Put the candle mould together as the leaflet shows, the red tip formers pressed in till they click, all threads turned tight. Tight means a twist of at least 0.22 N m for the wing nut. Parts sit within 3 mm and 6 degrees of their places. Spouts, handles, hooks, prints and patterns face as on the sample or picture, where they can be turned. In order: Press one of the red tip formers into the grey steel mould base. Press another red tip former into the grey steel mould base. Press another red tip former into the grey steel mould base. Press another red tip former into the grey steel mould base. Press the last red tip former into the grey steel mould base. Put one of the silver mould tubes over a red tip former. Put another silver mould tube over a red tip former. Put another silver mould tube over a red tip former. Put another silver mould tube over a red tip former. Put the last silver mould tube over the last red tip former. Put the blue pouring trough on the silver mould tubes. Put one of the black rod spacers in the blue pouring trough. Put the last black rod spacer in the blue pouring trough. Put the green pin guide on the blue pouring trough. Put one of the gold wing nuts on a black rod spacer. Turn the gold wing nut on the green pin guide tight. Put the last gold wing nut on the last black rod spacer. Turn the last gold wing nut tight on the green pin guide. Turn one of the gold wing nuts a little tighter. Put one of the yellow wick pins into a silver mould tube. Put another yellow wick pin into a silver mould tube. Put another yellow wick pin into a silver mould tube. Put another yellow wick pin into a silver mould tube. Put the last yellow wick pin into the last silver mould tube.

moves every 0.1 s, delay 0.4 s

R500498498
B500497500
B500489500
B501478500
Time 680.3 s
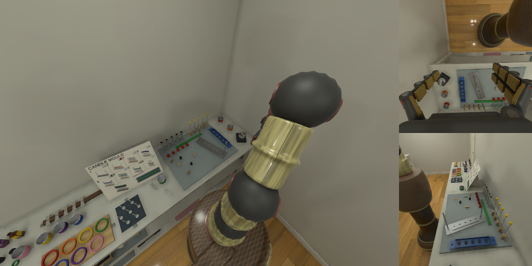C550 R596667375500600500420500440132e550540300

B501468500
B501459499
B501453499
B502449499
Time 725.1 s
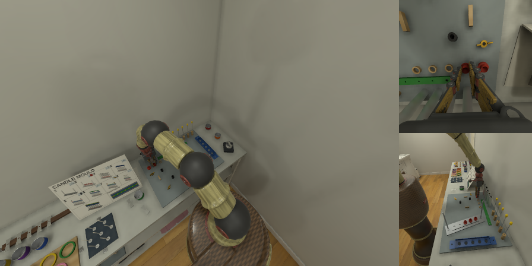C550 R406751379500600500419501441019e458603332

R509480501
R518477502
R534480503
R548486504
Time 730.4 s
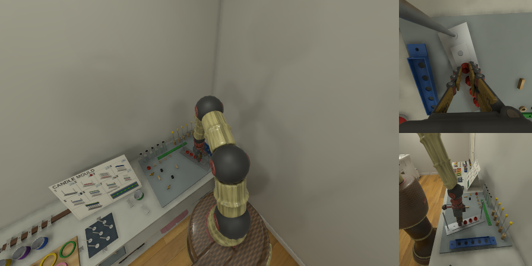C550 R499749391500600501421501439019e510585349

R500504497
R500500498
R500497498
hold
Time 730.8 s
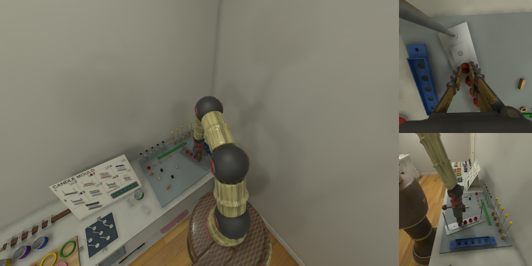C550 R499750392500600501421501439019e509586350

hold
R500497499500500500510
R500498499500500500509
hold
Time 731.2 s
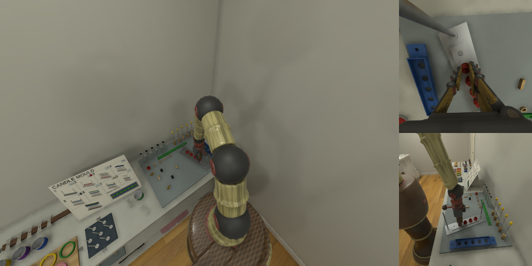C550 R499749390500600500421500439019e510585348

hold
hold
R500498498
R500494498
R500489498
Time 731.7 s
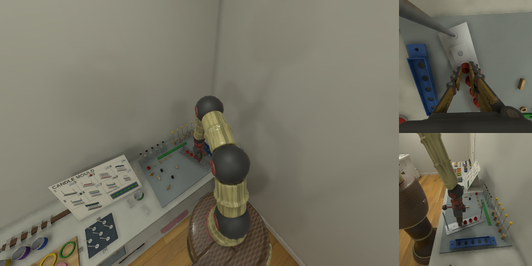C550 R500750390500600500421500439019e510585348

R499482499
R497479498
R488480497
R477484494
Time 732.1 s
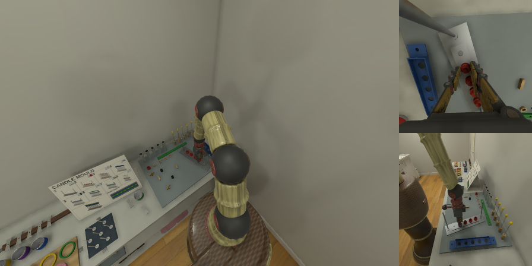C550 R500749390500600500421500439028e510584347

R463488493
R453491491500499500500
R447493489
R446495489
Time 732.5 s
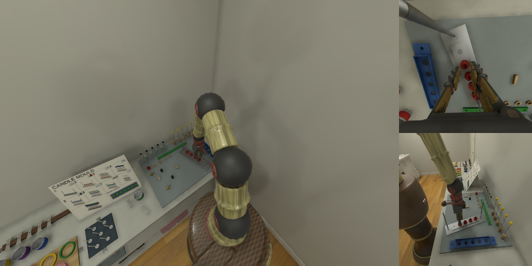C550 R497742390500600500421500439028e509579344

R445496489500499501500
R445498489
R445499489
R445499489
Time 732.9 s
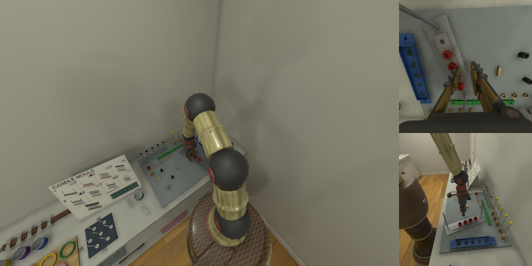C550 R480738387501600500421501438028e499577340

R445499489500499501500
R445500490
R446501490
R445500491500499501500
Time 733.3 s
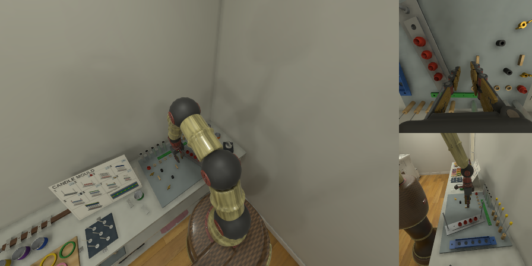C550 R457738383501600501422501438028e486579336

R446500490
R446501490
R448503490
R450505491500499501500
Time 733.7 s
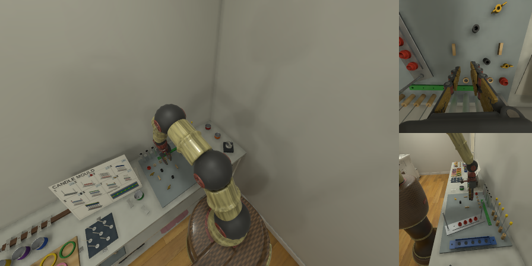C550 R434738379501600501422501437028e474583332

R458506492
R467507494
R480507496
R490506498
